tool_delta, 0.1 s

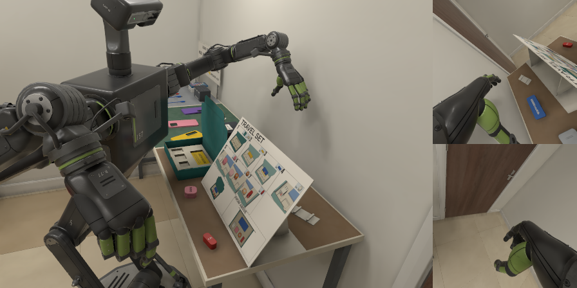R -108 348 318, -1 100 0, 83 0 -56, 30, tips 15 16 124, 15 78 125, 6 44 75, -10 40 66, -21 39 60. L 269 360 1031, 7 100 3, -40 0 91, 96, tips 15 30 113, 21 -123 113, 4 -124 114, -13 -124 111, -29 -119 90. Base. Camera 680, 3 47 88, 100 -6 0

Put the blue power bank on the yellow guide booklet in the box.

R499500500500500500499t500500500i500500500m500500500r500500500l500500500 L500499500t500500500i500499500m500500500r500500500l500499499 B503510472
